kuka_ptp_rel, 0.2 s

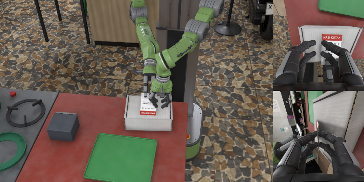R joints -24 -40 43 87 -14 -37 -144, 519 -64 127, 86 15 -49, -48 -8 -87, 0, tips 18 -7 148, 18 6 146, -18 6 146, -18 -7 147. L joints -20 18 41 42 142 122 -103, 576 -3 140, 1 -8 -100, 16 -98 8, 13, tips 18 14 147, 18 -14 146, -18 -14 147, -18 14 146. Torso joints 845. Base. Camera 1608 171 1179, -71 -20 -68, -23 97 -4

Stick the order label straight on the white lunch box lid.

R: PTP_REL {A1 0.69, A2 0.26, A3 3.91, A4 -1.83, A5 8.79, A6 -10.05, A7 -2.82}
L: PTP_REL {A1 -1.63, A2 3.10, A3 -3.24, A4 -2.00, A5 0.26, A6 -2.34, A7 2.71}
